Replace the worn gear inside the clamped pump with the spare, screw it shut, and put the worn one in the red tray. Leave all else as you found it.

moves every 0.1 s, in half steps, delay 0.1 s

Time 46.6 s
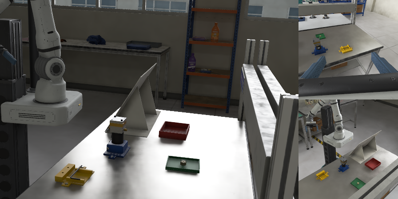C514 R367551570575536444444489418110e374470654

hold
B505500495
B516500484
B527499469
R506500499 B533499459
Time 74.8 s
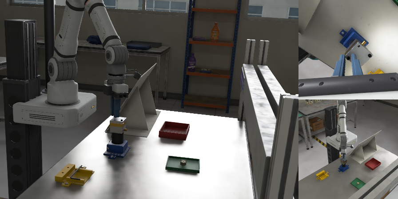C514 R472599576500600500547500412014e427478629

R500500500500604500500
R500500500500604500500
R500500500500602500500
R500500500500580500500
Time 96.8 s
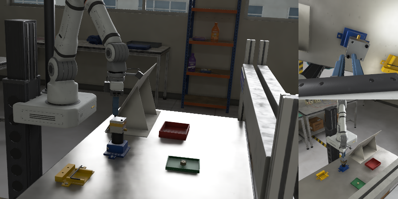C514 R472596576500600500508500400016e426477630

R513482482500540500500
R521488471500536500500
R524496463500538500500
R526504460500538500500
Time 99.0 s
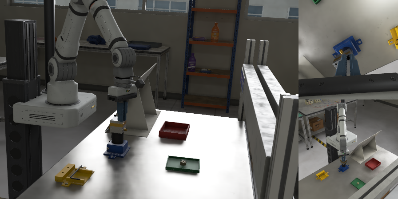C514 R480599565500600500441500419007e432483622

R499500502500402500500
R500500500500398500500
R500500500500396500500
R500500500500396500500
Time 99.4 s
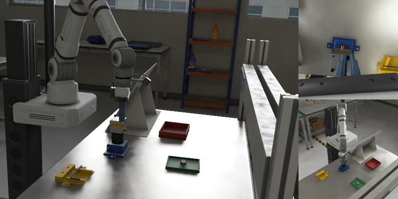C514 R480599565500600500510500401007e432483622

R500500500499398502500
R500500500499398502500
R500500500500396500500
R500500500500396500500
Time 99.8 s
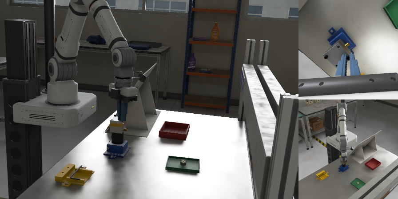C514 R480599565500600500577500436007e432483622

R500500500500396500500
R500500500500396500500
R500500500500398500500
R501500498499398502500
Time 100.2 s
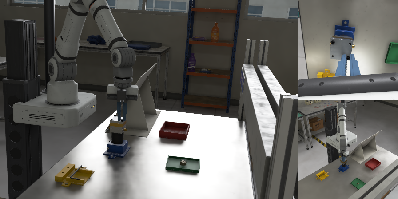C514 R480599565500600500600500510007e432483622

R501500498499396502500
R501500498500396500500
R501500498500398500500
R501500498498398499500
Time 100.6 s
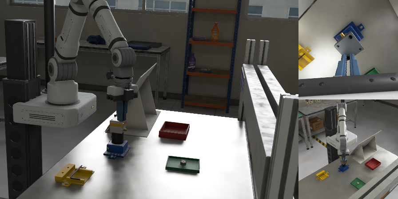C514 R479599565500600501564500577007e432483622

R503500500498396499500
R502500501500396500500
R502500501500396500500
R502500501500398500500
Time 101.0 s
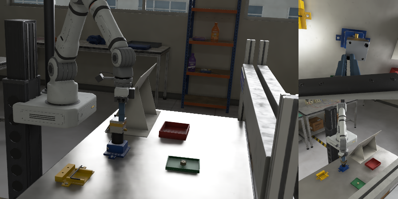C514 R479599565500600500491500600007e432483622

R502500501500398500500
R502500501500396500500
R502502501500396500500
R502502501500396500500
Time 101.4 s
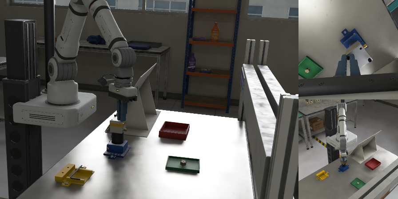C514 R479599565500600500424500565007e432483622

R500502503500396500500
R500502503500398500500
R500502503500398500500
R500502503500400500500
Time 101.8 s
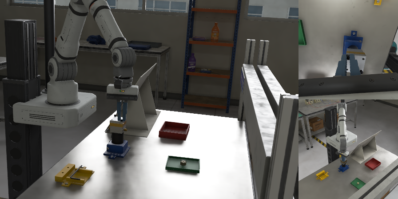C514 R480599565500600500400500492007e432483622

R500502503500432500500
R500502503500472500500
hold
hold
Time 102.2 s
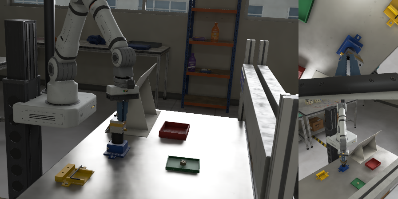C514 R480599565500600500412500453007e432483622

R500500500500500500500
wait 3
R500500500500500500510
R500500500500500500507
hold
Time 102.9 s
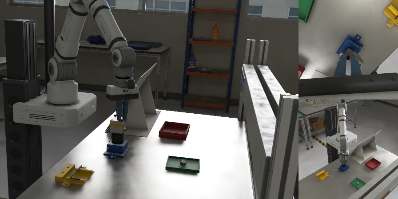C514 R480599565500600500412500453015e432483622

R499500502500528500500
R499500502501572498500
R499500502501596498500
R500500500502602501500
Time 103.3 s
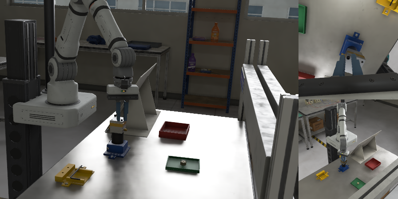C514 R480599565500600500401500486014e432483622

R500500500502604501500
R500500500500604500500
R500500500500602500500
R500500500500602500500
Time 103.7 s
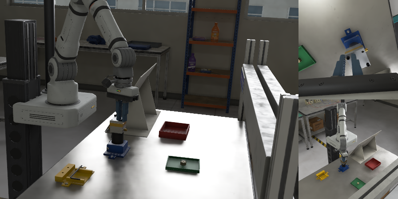C514 R479599565500600500420500559014e432483622

R500500500500604500500
R499500502500604500500
R500500500500604500500
R500500500500602500500
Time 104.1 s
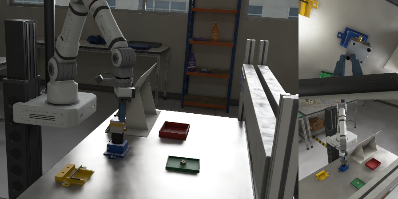C514 R479599565500600500485500599014e432483622

R500500500501602498500
R500498500501604498500
R500498500500604500500
R500500500500602500500
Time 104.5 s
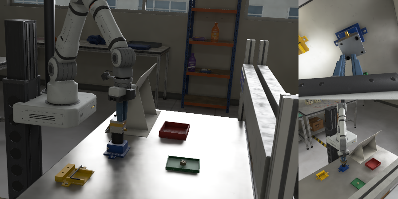C514 R480599565500600500559500581014e432483622

R500500500500602500500
R500500500500604500500
R500500500501604498500
R500500500501604498500
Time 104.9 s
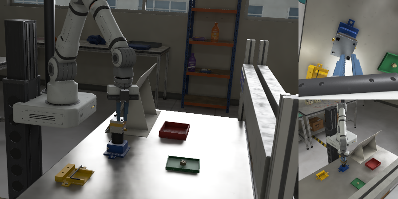C514 R480599565500600500599500516014e432483622

R500500500500604500500
R500500500500602500500
R500500500500602500500
R499498502500604500500
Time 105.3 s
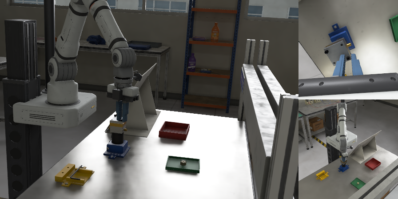C514 R480599565500600500581500442014e432483622

R500498500500604500500
R500500500501602498500
R500500500501602498500
R500500500500604500500
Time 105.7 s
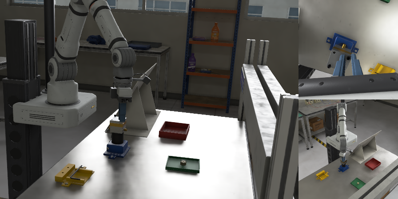C514 R480599565500600501517500401014e432483622

R500500500500604500500
R500500500500602500500
R500500500500576500500
R500498500500534500500
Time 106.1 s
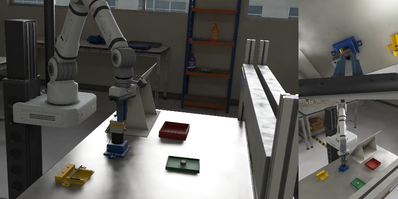C514 R480599565500600500445500417014e432483622

hold
hold
R500500500500500500486
hold
hold
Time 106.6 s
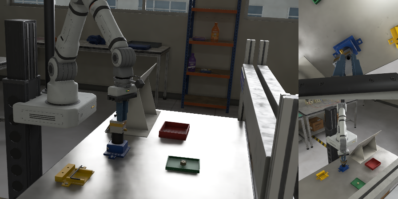C514 R480599565500600500438500421014e432483622

hold
hold
R499500502500472500500
R499500502500430500500
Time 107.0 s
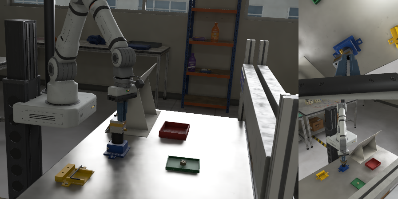C514 R480599565500600500438500421007e432483622

R499500502500404500500
R499500502500398500500
R500500500500398500500
R499500502500398500500
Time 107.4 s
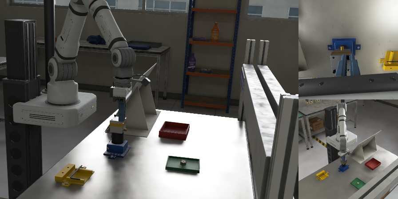C514 R480599565500600500497500400007e432483622

R499500502499396502500
R499500502499396502500
R500500500500398500500
R500500500500398500500
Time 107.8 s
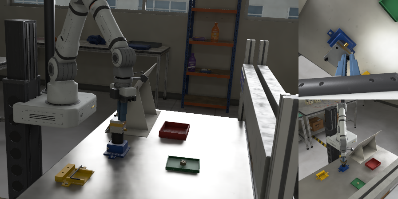C514 R480599565500600500568500427007e432483622

R500500500500396500500
R500500500500396500500
R500500500500396500500
R500500500499398502500
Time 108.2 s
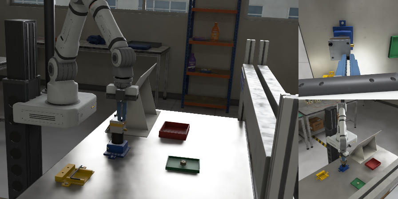C514 R480599565500600500600500496007e432483622

R500500500499398502500
R500500500500396500500
R500500500500396500500
R500500500500398500500
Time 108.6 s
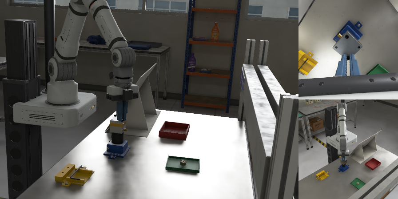C514 R480599565500600500574500567007e432483622

R500500500500398500500
R500500500499396502500
R500500500499396502500
R500500500500396500500
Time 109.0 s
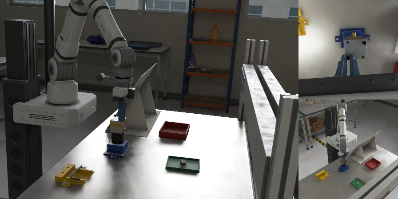C514 R480599565500600500505500600007e432483622

R500500503500396500500
R500500503500398500500
R500500503500398500500
R500500503500396500500
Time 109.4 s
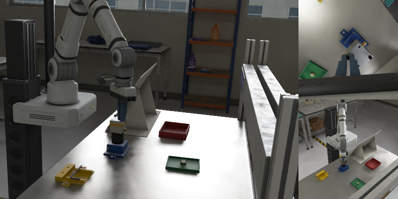C514 R480599565500600500433500574007e432483622

R500500503500396500500
R500500503500398500500
R499500502500398500500
R499500502500396500500
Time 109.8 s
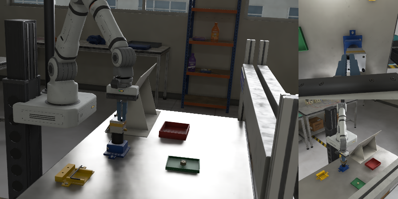C514 R480599565500600500400500506007e432483622

R499500502500424500500
R499500502500466500500
hold
hold
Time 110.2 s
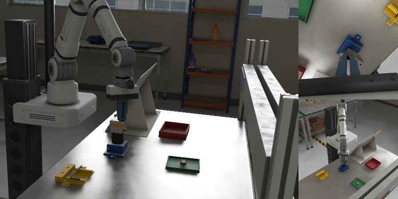C514 R480599565500600500411500454007e432483622

R499500502500500500510
R499500502500500500507
hold
R499500502502502501500
R501500498500512500500
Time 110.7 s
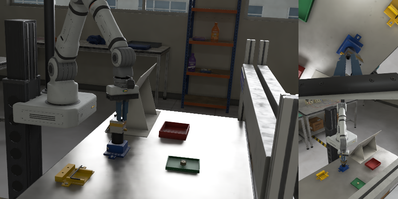C514 R479599565500600500412500453014e432483622

R501500498500548500500
R500500500500584500500
R500500500500600500500
R500500500501604498500
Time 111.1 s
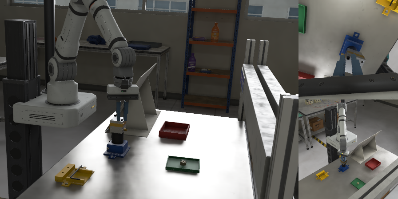C514 R480599565500600500401500485014e432483622

R499498502501604498500
R499498502500604500500
R500500500500604500500
R501500498500602500500
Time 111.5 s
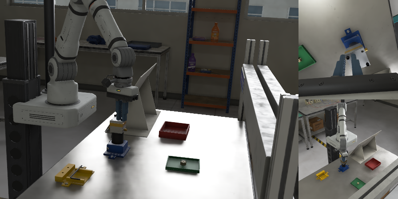C514 R479599565500600500420500560014e432483622

R500500500502602501500
R500500500500604500500
R500500500500604500500
R500500500501602498500
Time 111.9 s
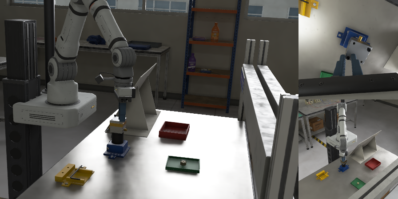C514 R480599565500600500485500599014e432483622

R500500500501602498500
R499500502500604500500
R500498500500604500500
R500500500500604500500
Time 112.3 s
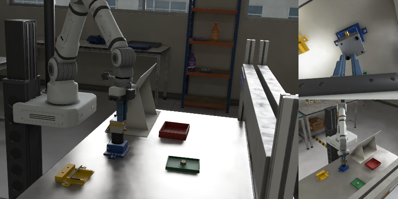C514 R479599565500600500559500581014e432483622

R500500500501602498500
R500500500501602498500
R500498500500604500500
R500500500500604500500
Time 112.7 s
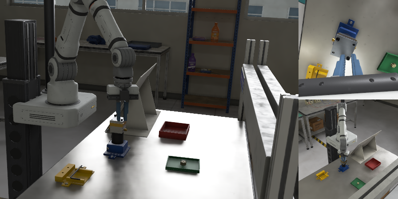C514 R480599565500600500599500516014e432483622

R500500500500602500500
R500500500501602498500
R500500500501604498500
R499500502500604500500
